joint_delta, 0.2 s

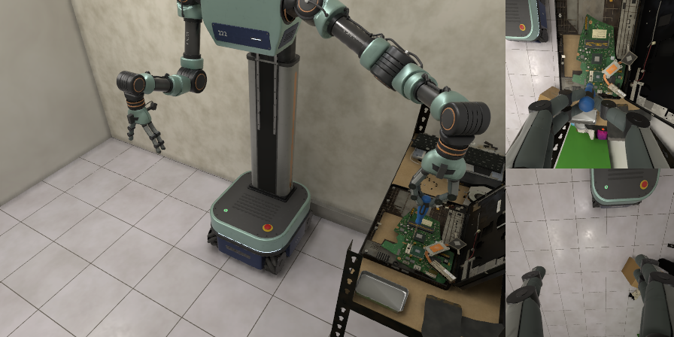R joints 6 0 110 0 -115 -90, 433 -236 785, 0 0 -100, 0 100 0, 126, tips 0 -75 146, 12 74 147, -12 74 147. L joints 29 64 51 55 -99 -125, 411 715 905, 0 -6 -100, 0 100 -6, 9, tips 0 12 145, 12 -14 146, -12 -15 146. Torso joints 678. Camera 1206 705 1537, -67 -42 -61, -51 86 -2

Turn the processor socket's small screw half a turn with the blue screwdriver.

R500501500501500500500 L497502506504498504491t500477488i500520490m500522489
